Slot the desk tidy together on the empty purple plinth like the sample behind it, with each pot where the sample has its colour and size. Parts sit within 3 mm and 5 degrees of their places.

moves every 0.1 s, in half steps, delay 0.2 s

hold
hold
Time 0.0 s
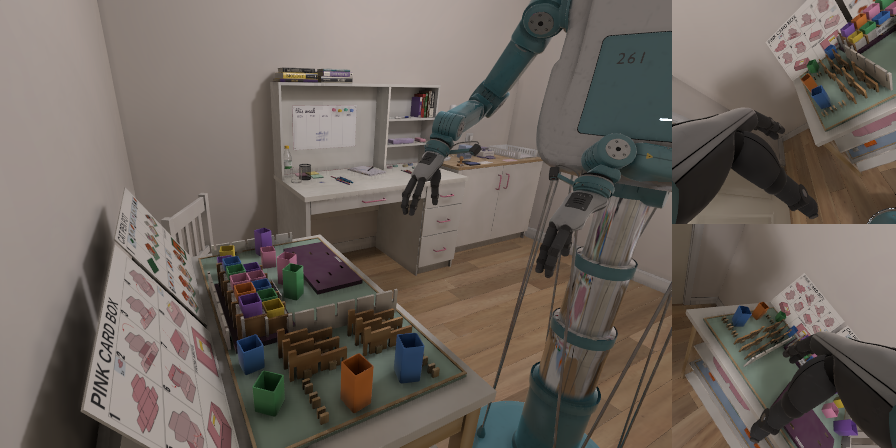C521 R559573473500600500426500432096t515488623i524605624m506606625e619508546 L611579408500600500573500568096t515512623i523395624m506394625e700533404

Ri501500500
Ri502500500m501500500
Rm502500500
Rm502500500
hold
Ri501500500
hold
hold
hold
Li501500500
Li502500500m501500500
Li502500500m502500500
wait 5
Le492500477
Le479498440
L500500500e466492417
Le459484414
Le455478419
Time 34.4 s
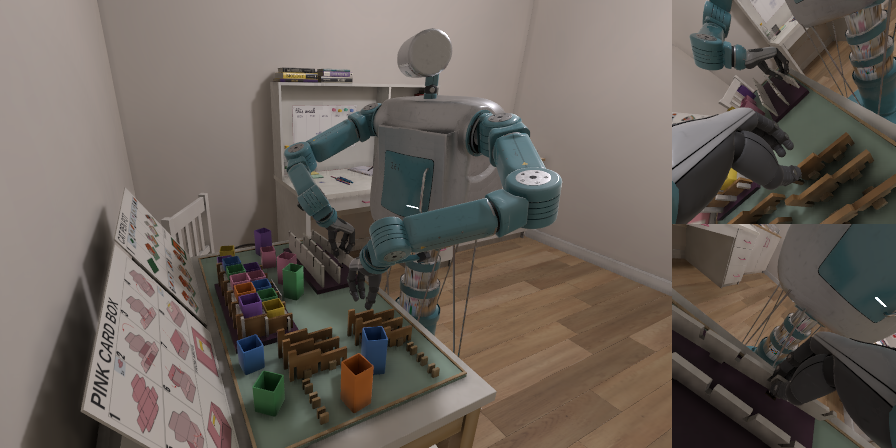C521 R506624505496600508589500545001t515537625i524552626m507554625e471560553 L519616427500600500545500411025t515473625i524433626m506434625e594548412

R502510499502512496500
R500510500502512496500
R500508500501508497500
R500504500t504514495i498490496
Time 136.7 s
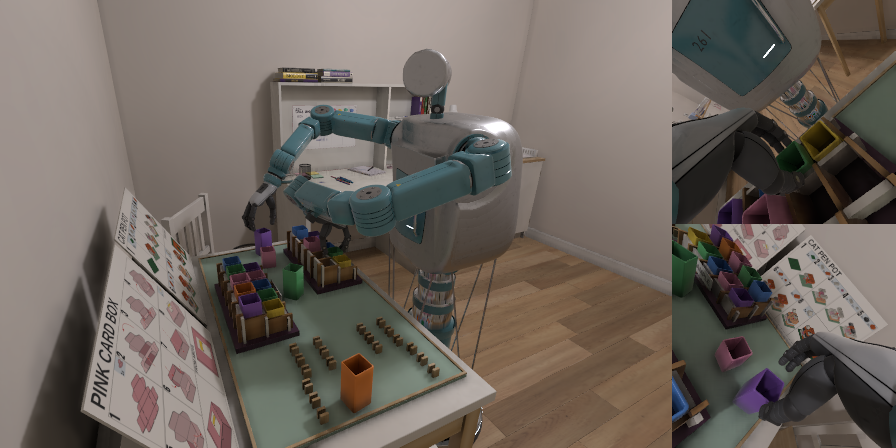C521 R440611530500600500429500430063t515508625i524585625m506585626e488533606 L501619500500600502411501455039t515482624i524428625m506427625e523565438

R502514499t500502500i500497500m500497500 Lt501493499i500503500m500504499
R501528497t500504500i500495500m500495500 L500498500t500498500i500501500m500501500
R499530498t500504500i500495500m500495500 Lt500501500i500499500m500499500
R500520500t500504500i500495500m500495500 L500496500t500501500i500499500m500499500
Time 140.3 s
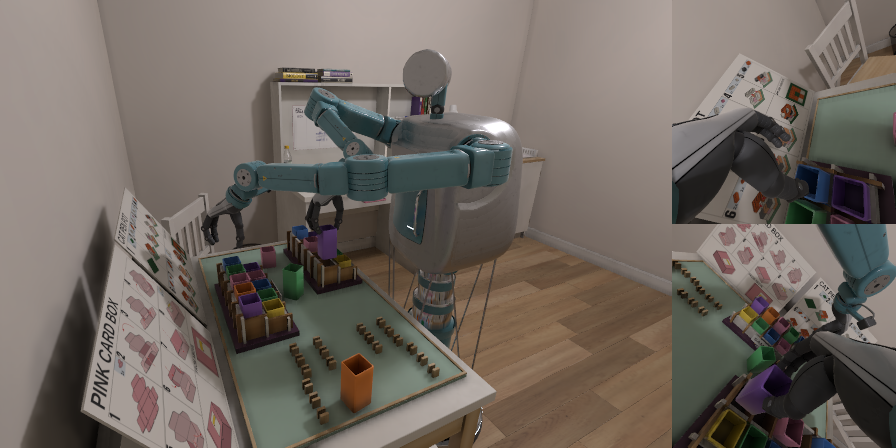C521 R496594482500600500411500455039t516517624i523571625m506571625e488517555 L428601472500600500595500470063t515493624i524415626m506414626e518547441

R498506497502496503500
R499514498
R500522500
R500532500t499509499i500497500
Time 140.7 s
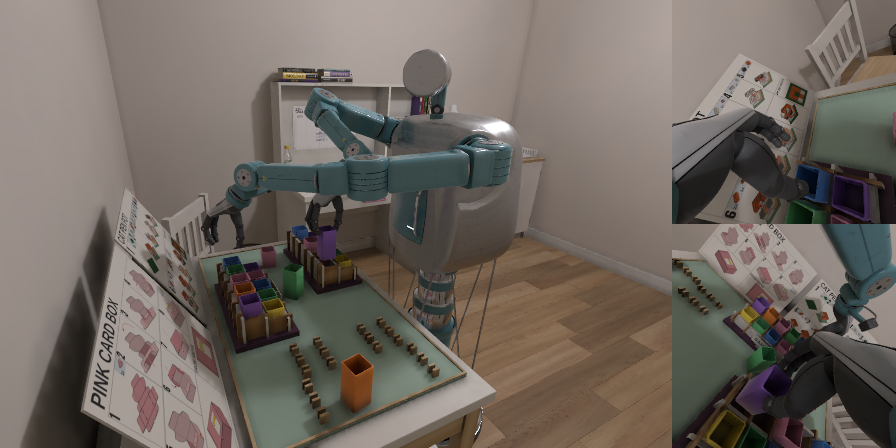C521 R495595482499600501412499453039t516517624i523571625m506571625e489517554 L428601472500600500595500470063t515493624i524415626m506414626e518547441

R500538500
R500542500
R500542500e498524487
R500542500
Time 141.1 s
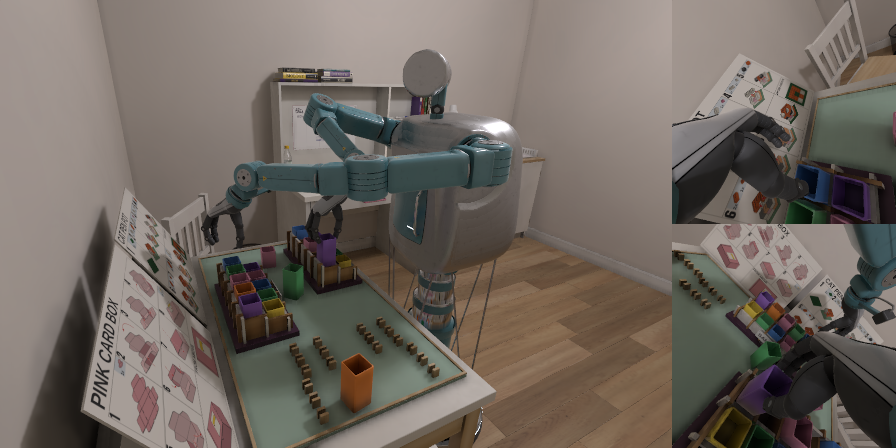C521 R495602482499600501412499453039t515517624i524572625m506571625e488522553 L428601472500600500595500470063t515493624i524415626m506414626e518547441

R500540500e494538494
R500536500e491542501
R500528500e492538503
R498516501
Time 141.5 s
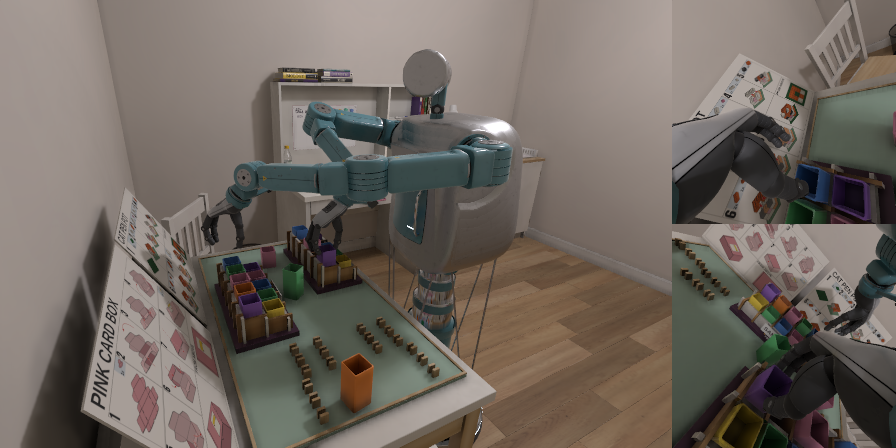C521 R495611482499600501412500453039t515517624i524572625m506571625e487528551 L428601472500600500595500470063t515493624i524415626m506414626e518547441

L500500500
R500500500
hold
Rt501508499
Rt501504500i500498500m500498500
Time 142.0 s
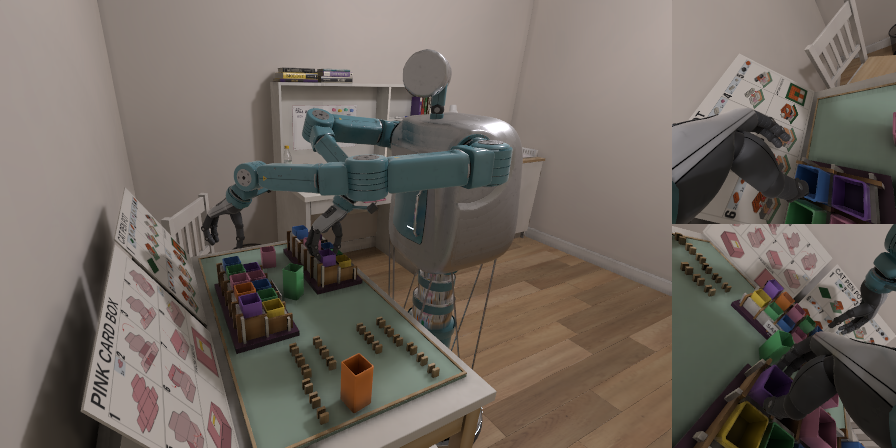C521 R495613482499600501412499453040t515517624i524572625m506571626e486533551 L428601472500600500595500470063t515493624i524415626m506414626e518547441

R500502500t499500500i500500501m500499500
Rt500499500i500501500m500501500
Rt500499500i500502500m500502500
R500494500t500498500i500503500m500503500
R500480500t500497500i500503500m500503500
R497462502t500492500i500509500m500510500
R490448507500498500500i500511500m500511500
R464450522500490500500t501496500
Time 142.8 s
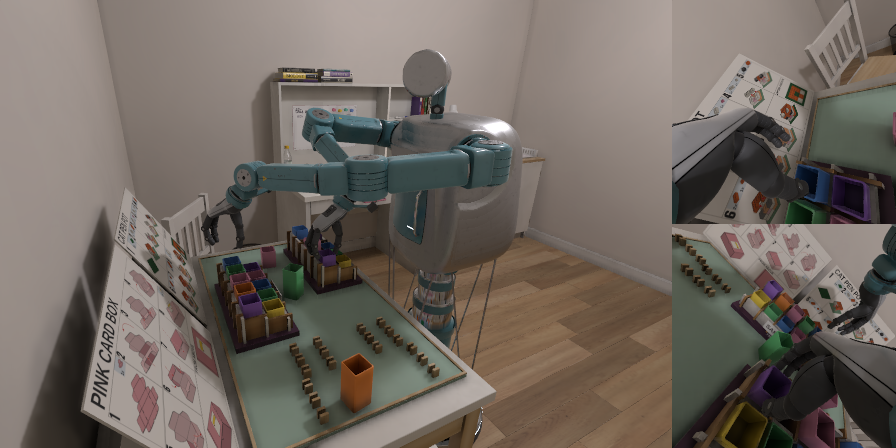C521 R495612482499600501412499453046t514514624i524575626m506575626e486532551 L428601472500600500595500470063t515493624i524415626m506414626e518547441

R428472543500480500500e485474589
R402492559502472499500e485486611
R395504563501470497500e491498612
R394510561499470498500e499500602
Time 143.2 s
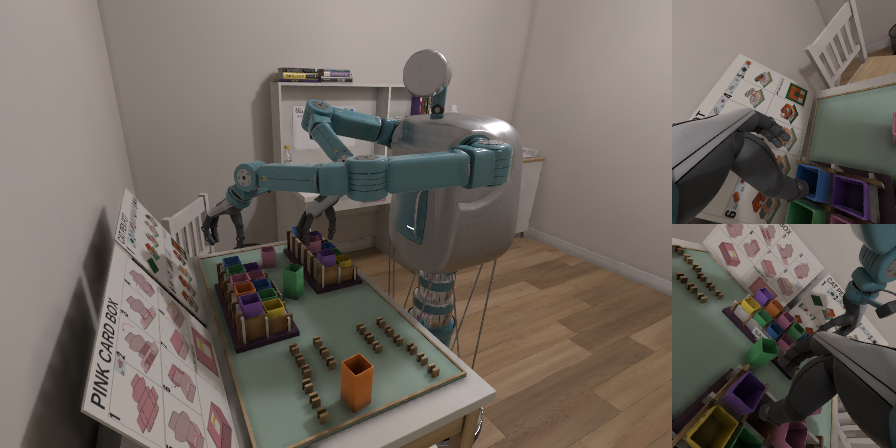C521 R487603486499600501415499447062t515508624i524585626m507585626e484526562 L428601472500600500595500470063t515493624i524415626m506414626e518547441

R395514563500470500500e504504584
R394516564500470500500e507500568 L504502509500496500500
R394518564500470500500e505518557 L512510525500488500500
R398516559498470501500e502528542 L523514545500478500500
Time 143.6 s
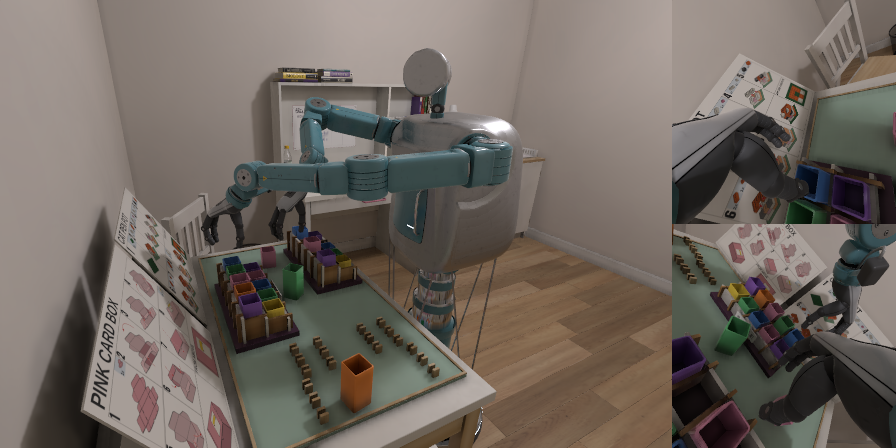C521 R465605500500600501429500430063t515508624i524586626m506585626e483526583 L428601472500600500595500470063t515493624i524415626m506414626e518547441

R405514556498472501500e501536533 L535520563500468500500
R410512553501474502500e499556527 L544524579500460500500
R412514552501474502500 L551530594502454499500
R418516550500474500500 L553536604502450499500e489522565
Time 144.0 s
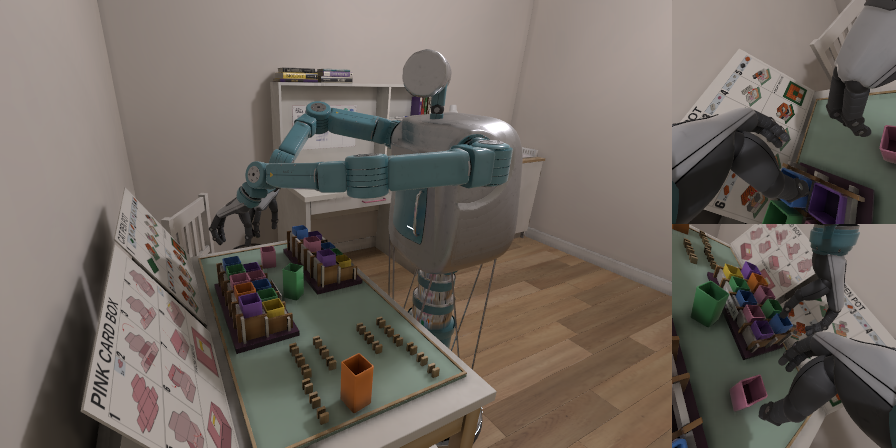C521 R444608512500600500445500417063t515508624i524586626m506585626e484530593 L432604480500600499599500484063t515493624i524415626m506414626e518545440

R436510541500480500500 L552542602500450500500e491552580
R459506525501486502500 L547544589501454502500e499568580
R479504512501492502500 L533542560501468502500e505562562
L518536531500484500500e508546538
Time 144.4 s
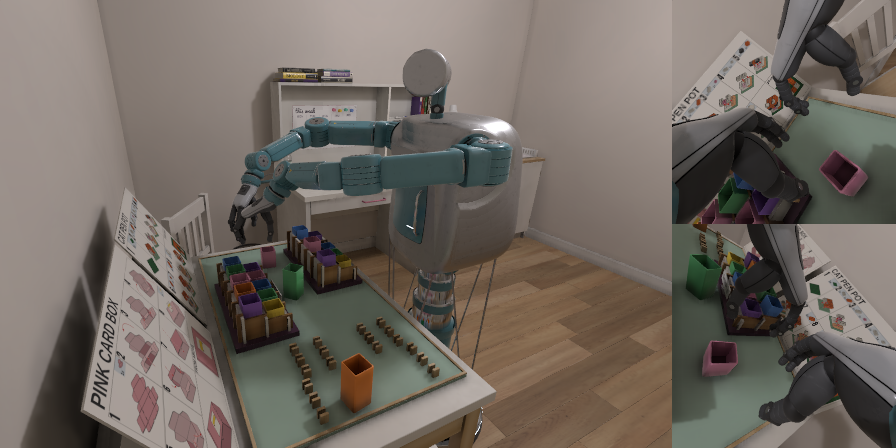C521 R427611522501600500459500409063t515508624i524586626m506585626e484543594 L443611501500600500598500518063t515493624i524415626m506414626e516550452

L507524510
L502508503500498500500
hold
hold
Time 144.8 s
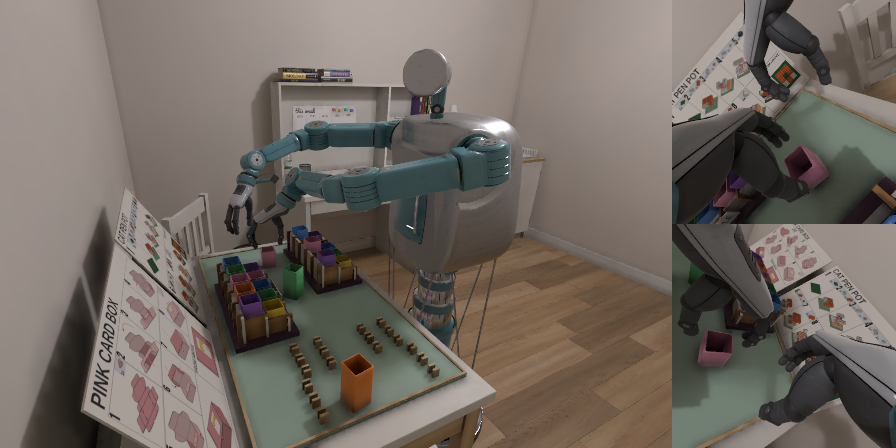C521 R425611524500600500462500407063t515508624i524586626m506585626e483545593 L448618509500600500594500533063t515493625i524415626m506414626e518559461

L499502498m500501500
L499514498t500495500i500505500m500505500
L500524500
L501524502i500505500m500505500
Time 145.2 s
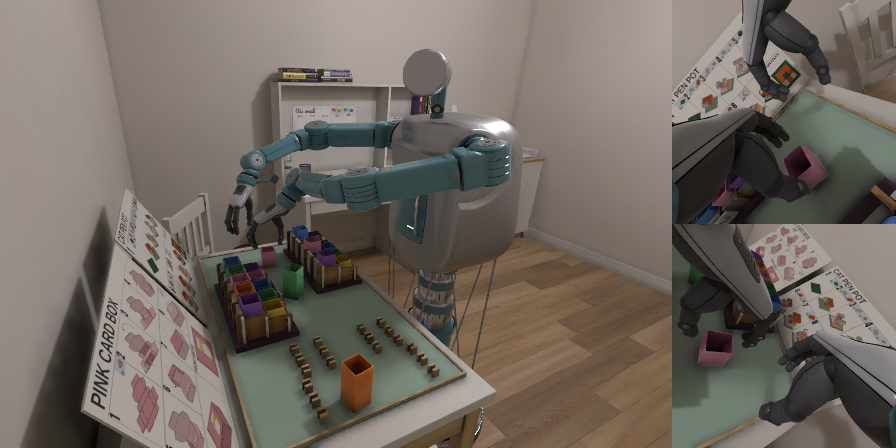C521 R425611524500600500462500407063t515508624i524586626m506585626e483545593 L448619509500600500594500533062t515492625i524415626m506415626e518559461

L500518500t500496500i500505500m500505500
L500510500t500496500i500505500m500505500e502514503
Lt500496500i500505500m500505500
Lt500496500i500505500m500505500
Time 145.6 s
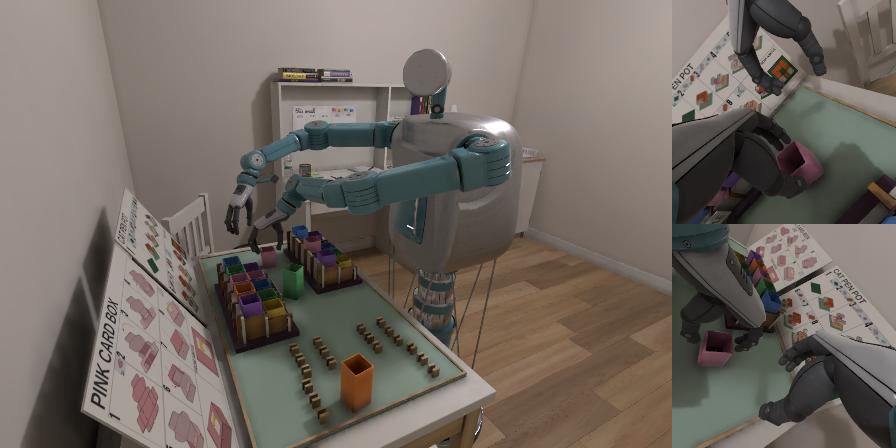C521 R425611524500600500462500407063t515508624i524586626m506585626e483545593 L448623509500600500594500533050t515487625i524422626m506422626e518562462

Lt500496500i500506500m500506500
Lt500496500i500506500m500506500
Lt500498500i500501500m500501500
Lt501493499i499501499m500501499
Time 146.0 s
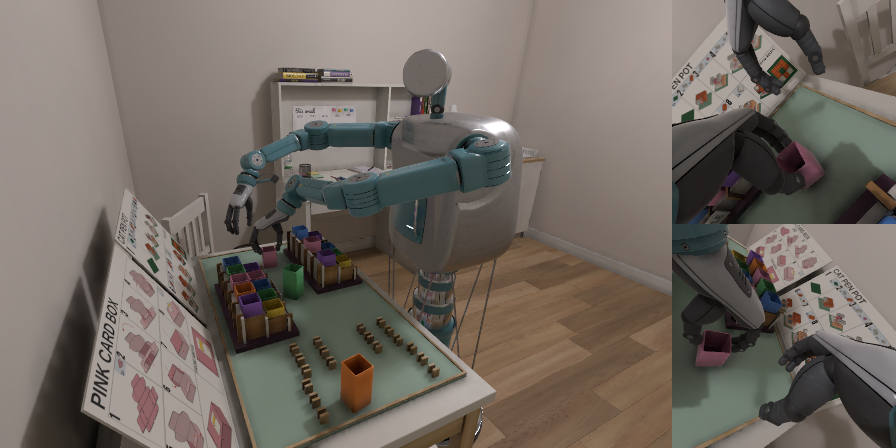C521 R425611524500600500462500407063t515508624i524586626m506585626e483545593 L448624509500600500594500533041t515484625i524428626m506428626e519563462

L500498500t501490498i499503499m500502498
L500482500m500503498
L500458500i500506499m500505499
L503428501500498500500t500492499
L512406504
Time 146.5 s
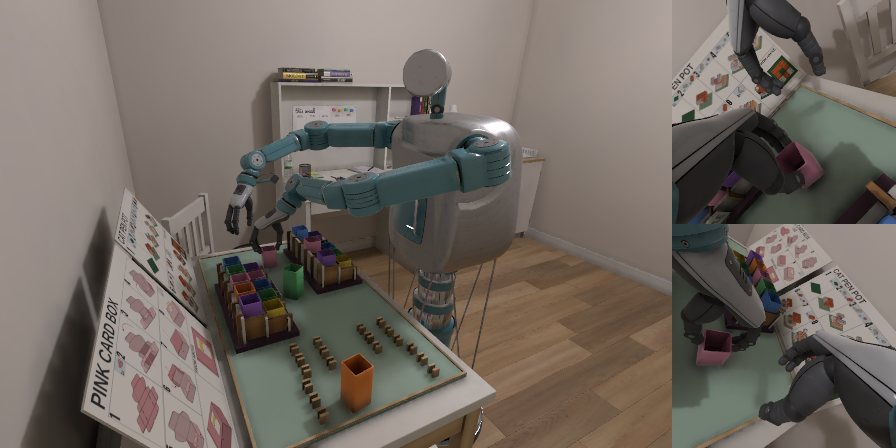C521 R425611524500600500462500407063t515508624i524586626m506585626e483545593 L448622510500600500594500533040t515482624i524427625m506427625e518563462

L538400513502496499500e491450480
L565408521502494499500e492454481
L589434529499492498500e496464486
L608460536499492498500e497466495
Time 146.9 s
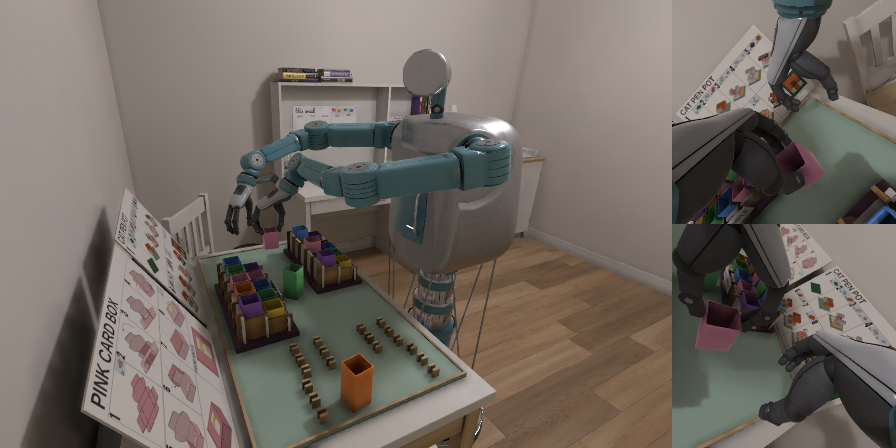C521 R425611524500600500462500407063t515508624i524586626m506585626e483545593 L451605511500600501594500535039t515483624i524428625m506428625e517554458

L618482539499490498500e497468507
L618496539499490498500e498476518
L602522533499492498500e500500524
L580542526499494498500e501522526
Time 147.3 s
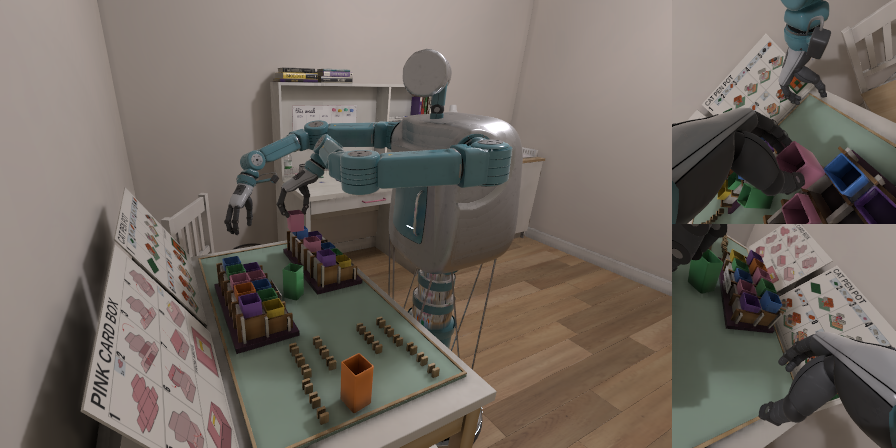C521 R425611524500600500462500407063t515508624i524586626m506585626e483545593 L472594517499600500591501540039t515483624i524428625m506428625e516547457

L546552515501496497500e502530518
L519548507
L503528501
L500510500
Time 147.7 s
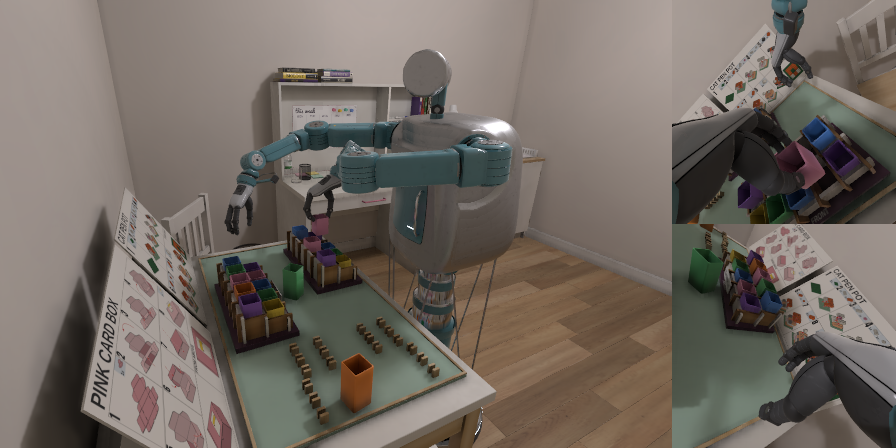C521 R425611524500600500462500407063t515508624i524586626m506585626e483545593 L489601523499600500590501544039t515483624i524428625m506428625e516550461

hold
hold
L497502499
L494506499498500501500
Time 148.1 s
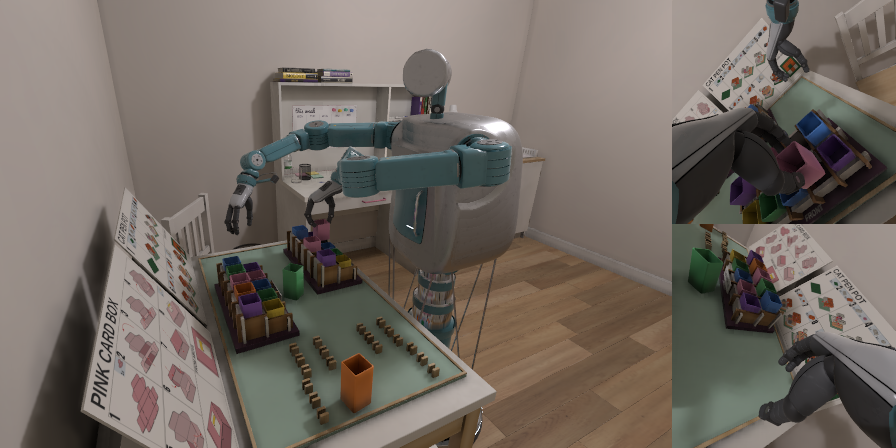C521 R425611524500600500462500407063t515508624i524586626m506585626e483545593 L489605523500600500590500545039t515483624i524428625m506428625e516552461

L496514498
L498522501498500501500
L500530500e504526502
L501536502e508542502
